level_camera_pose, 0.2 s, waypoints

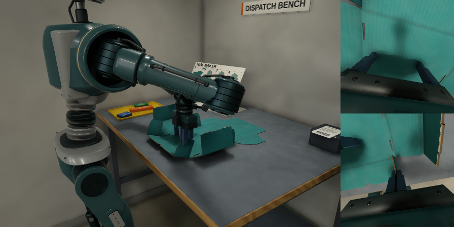R 39 438 909, -4 100 -2, 50 0 -87, 3. L 44 504 1098, 1 100 0, 50 0 -86, 109. Base. Camera 519, -1 33 94, 100 3 0
R510609477496600498550500413003 L511626524501600500550500414109 B500500500

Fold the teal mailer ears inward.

R517608481493600496549500413004 L511629525500600500550500413110
